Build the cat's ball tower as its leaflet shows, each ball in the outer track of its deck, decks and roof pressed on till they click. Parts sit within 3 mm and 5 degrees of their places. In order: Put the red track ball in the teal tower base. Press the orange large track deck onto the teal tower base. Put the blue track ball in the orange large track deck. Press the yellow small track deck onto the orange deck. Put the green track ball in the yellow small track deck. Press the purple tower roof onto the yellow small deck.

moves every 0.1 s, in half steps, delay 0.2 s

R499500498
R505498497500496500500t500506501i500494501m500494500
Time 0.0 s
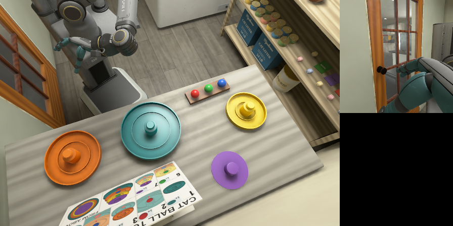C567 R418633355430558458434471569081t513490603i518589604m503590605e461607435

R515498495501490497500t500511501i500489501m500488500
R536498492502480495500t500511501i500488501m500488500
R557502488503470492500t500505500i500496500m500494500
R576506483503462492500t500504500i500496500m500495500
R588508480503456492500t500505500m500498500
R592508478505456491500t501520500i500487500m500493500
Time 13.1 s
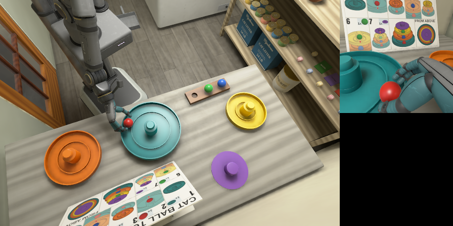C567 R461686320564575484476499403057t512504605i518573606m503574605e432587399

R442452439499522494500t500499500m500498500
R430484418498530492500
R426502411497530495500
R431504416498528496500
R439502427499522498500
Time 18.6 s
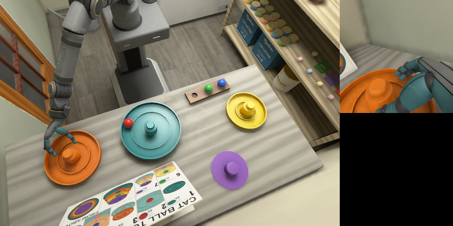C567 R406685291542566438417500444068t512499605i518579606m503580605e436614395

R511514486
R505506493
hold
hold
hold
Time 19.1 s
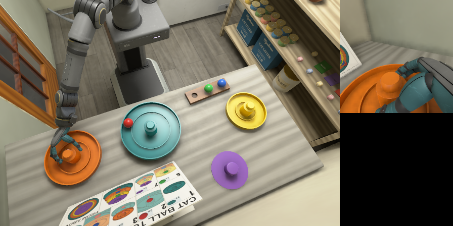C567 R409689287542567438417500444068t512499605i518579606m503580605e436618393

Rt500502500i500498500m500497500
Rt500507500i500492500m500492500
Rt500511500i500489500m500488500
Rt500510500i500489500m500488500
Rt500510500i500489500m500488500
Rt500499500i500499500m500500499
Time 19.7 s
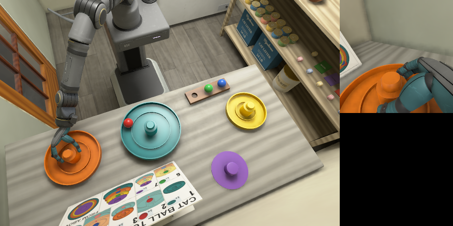C567 R409689287542566438417500444049t512508605i518569606m503570605e436618393

Rt501516498i500492499m500496499
Rt503534492i499482496m500491497
R500496500t504545485i499474493m500486496
R500478500t504542485m501485496
R503458501t505544483i500470490m501481495
R524432508500494500500e503446521
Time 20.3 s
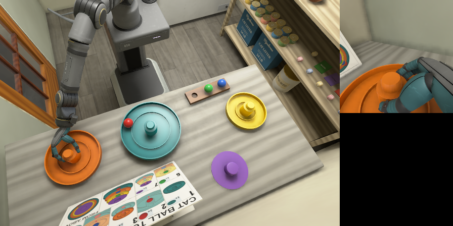C567 R409689287542567438417500444045t512510605i517567605m503568605e436618393

R551418518500488500500
R581422530500482500500
R603434539500478500500i497472491
R616440542500478500500
R619442545500478500500
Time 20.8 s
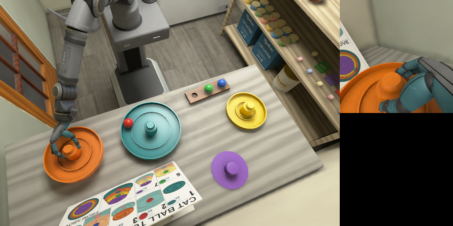C567 R418675289546566441421500438044t512510605i520566605m504568605e440604398

R621442544502480499500
R623444543502480499500
R625450542502480499500
R627458543500478500500
R630468544500476500500
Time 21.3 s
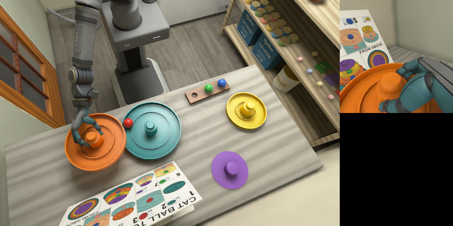C567 R442664298554567448431500428044t512510605i519566605m504568605e448591408

R631476546500476500500e541472538
R629488547500474500500e540478532
R627498548502474499500e537486527
R612514544502474499500
R591528538502478499500
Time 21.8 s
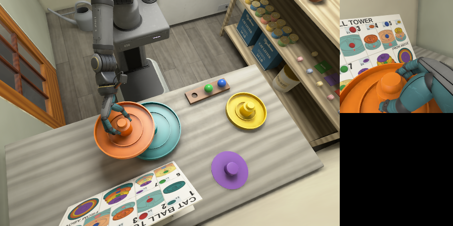C567 R469658308561567458444500417044t512510605i519566605m504568605e457585416

R561536526499484498500
R535536517
R515526508
R505512502500498500500t507545483
hold
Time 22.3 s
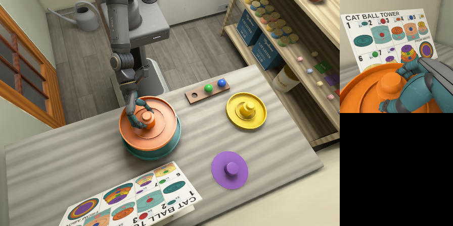C567 R485664314567566466454500411044t512510605i519566605m504567605e462586415

R500500500
hold
hold
R500502500502500504500
R500512500503500510500t503545483m501484496
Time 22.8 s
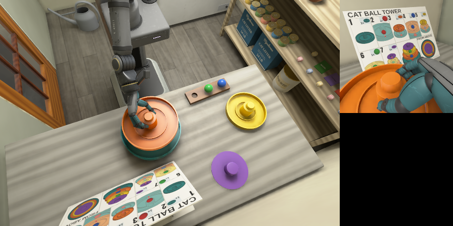C567 R485665315567566466455500411044t515510605i519566605m503567605e462587415

R500524500502500513500
R500534500
R497538499
R497540499
R498538501
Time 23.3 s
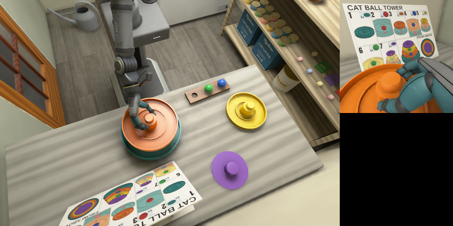C567 R485671314563571467455498411044t515510605i519566605m504567605e465588413

R498538501
R498538501t501545483
R500532500
R500526500
hold
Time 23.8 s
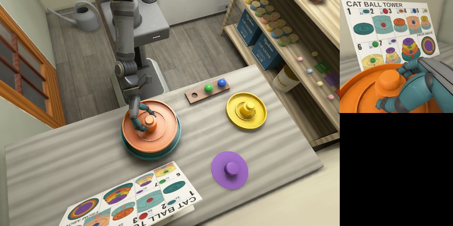C567 R485673314564569466456496410044t518510605i520566605m505567605e466591411

R500528500
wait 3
R502520499t499524495i498485497m499491498
R502510499t499500500i500499500m500499500
R502502499t500499500i500501500m500501500
R502496499t499499500i500501500m500501500
R503490501t499499500i500502500m500502500
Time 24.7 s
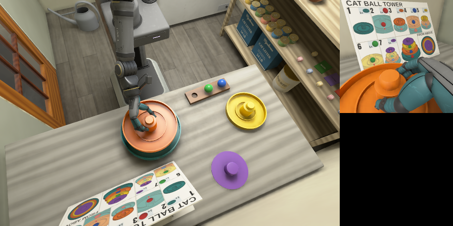C567 R485674314563570467455497411048t519507605i521568605m506568605e466590411

R499488503t500499500i500503500m500503500
R487482506t498493499i499509500m499509500
R471470514t496492500i498511500m499512500
R453446527t496494500i498508500m499508500
R447424537t496498500i498502500m499502500
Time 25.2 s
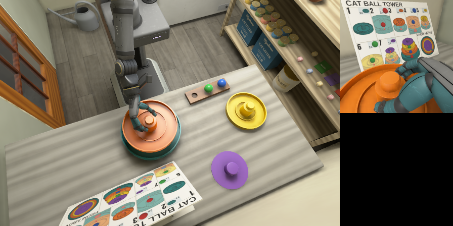C567 R484671315563570467455498411062t517502604i520576605m505577605e464588413

R484416545503498501500t498501500m499498500
R532420549503494501500i499498500
R582438551503488501500t499501500
R606458551503482501500
R618480552503476501500
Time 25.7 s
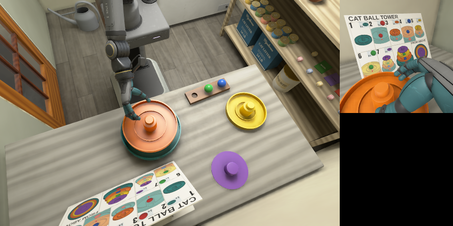C567 R486655325564571470458499409065t513500604i518578605m504578605e457579426

R619498554503472501500
R618512557503466501500
R616524557503462501500
R613536559503460501500
R611542560503458501500e528512480
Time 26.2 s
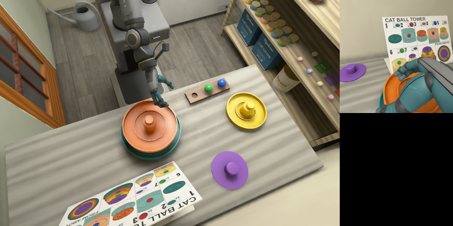C567 R508655336567572483476500403065t513500604i518577605m504578605e459578430

R608548564504458503500
R606548564504458503500
R605550567503458501500
R605548567501458502500
R605546567501460502500
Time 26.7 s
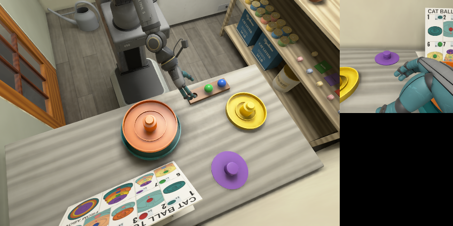C567 R530664350568573505506502400065t513500604i518577605m504578605e465581425

R603544566502464504500
R594542562502470504500
R581538552501476502500
R560534538501484502500
R543528524
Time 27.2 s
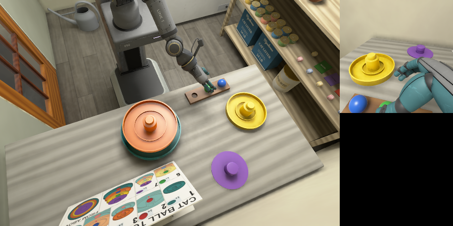C567 R551674363563575522530503405065t513500604i518577605m504578605e473586420

R523518511
R509510505
hold
hold
hold
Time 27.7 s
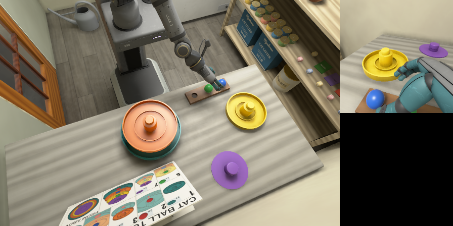C567 R556678367562575524533503406065t513500604i518577605m504578605e477589419

R505510502497500499500t500506500i500495500m500495500
R514522507
R525538510495498498500t500502500i500499500m499500500
R533546513t500510500i500494500m500497500
R533548513t500501500i500499500m500498500
R532544511497500499500m500498500
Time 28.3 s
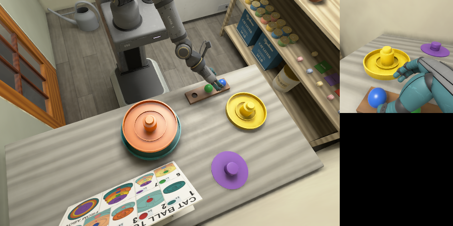C567 R560683368562575523534501406056t513506604i518573605m503575605e482592419

R525534510
R519526507
R512514506499500498500
hold
hold
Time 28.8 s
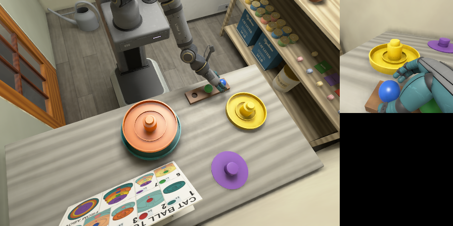C567 R565690370562575522534500406053t513507604i518572605m503573605e489597418

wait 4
R497498499
hold
hold
Rt500506500i500494500m500494500
Rt500511500i500489500m500489500
Rt500512500i500488500m500488500
Rt500505500i500497500m500499500
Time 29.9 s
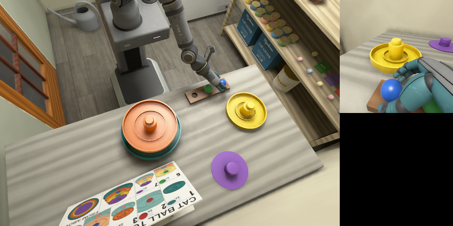C567 R565690370563575522534499406049t513509604i518569605m503570605e489597419

Rt501518496i500489498m500496498
Rt503533489i499479494m500490497
Rt504537485i499475492m501487496
Rt503528490i499480494m501491497
R499488498t503526491i499481494
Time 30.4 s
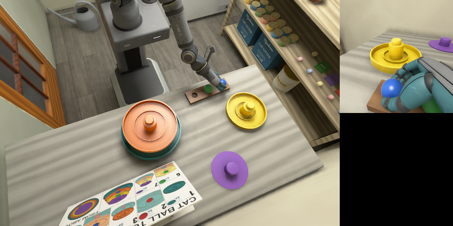C567 R565690370563575522534499406033t513518604i518563605m503563605e489597419

R499470498t502525492i499482495m500492498e489484510
R488444493t502523493i499484496m500493498e472468511
R465422483502502499500t502521494i499485496
R439414469501504497500t502520495i499486497m501494499
R412422460503506496500
